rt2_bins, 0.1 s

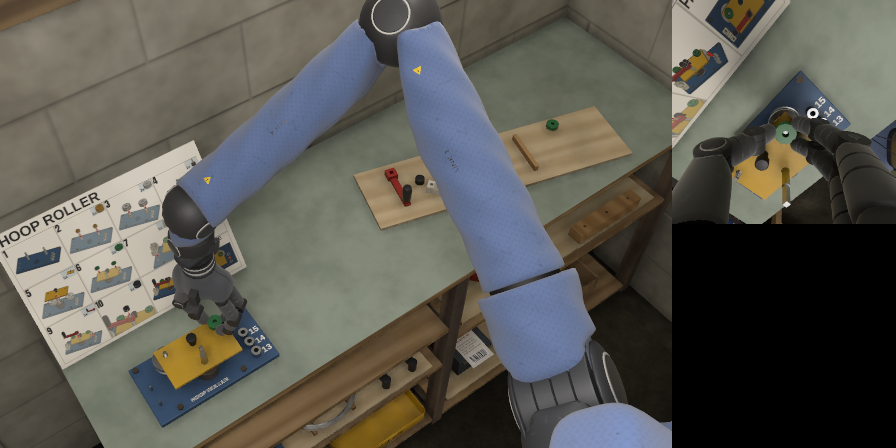R 613 -585 85, 0 0 -100, -96 27 0, 18, tips 0 -22 177, 15 19 178, -15 20 178. Base. Camera 376 229 1407, 0 -62 -79, -100 2 -2

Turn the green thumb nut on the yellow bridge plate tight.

0 128 128 128 128 129 90 249 128 128 128 128 128 128 128 128 128 128 128 128
